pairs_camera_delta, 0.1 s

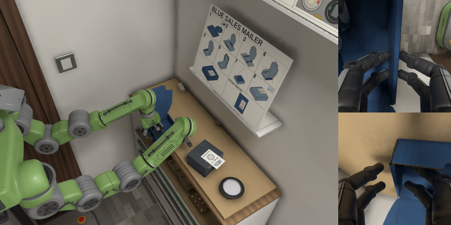R 51 84 1490, -5 11 99, -89 45 -10, 41, tips 19 -25 147, 18 32 148, -18 25 147, -18 -25 146. L -77 103 1491, 10 64 76, -87 42 -24, 9, tips 19 13 144, 18 -12 144, -18 -13 144, -18 12 144. Base. Camera 2050, 0 -69 -73

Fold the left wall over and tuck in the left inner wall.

R: position x=-3 y=+11 z=+8 rotation rx=-1.0 ry=+0.0 rz=+0.0 grip=+1 index index_x=+0 index_y=+0 index_z=+0 middle middle_x=+0 middle_y=+1 middle_z=+0 ring ring_x=+0 ring_y=-1 ring_z=+0 | L: position x=-3 y=+2 z=+0 rotation rx=-0.3 ry=-0.2 rz=+0.2 grip=-9 thumb thumb_x=+0 thumb_y=-10 thumb_z=-4 index index_x=+0 index_y=+17 index_z=-8 middle middle_x=+0 middle_y=+18 middle_z=-8 ring ring_x=+0 ring_y=-19 ring_z=-9 | base forward=+0 left=+0 turn_left=+0.0
